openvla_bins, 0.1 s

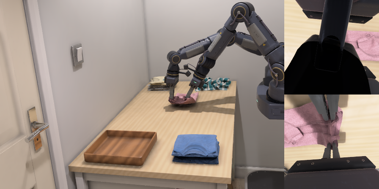R 168 9 1896, -3 95 32, -31 30 -90, 6. L 256 8 1862, -41 83 39, 30 -28 91, 4. Base. Camera 634, -8 -96 -28

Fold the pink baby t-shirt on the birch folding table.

129 121 132 126 128 128 14 130 120 132 125 126 129 0 128 128 128
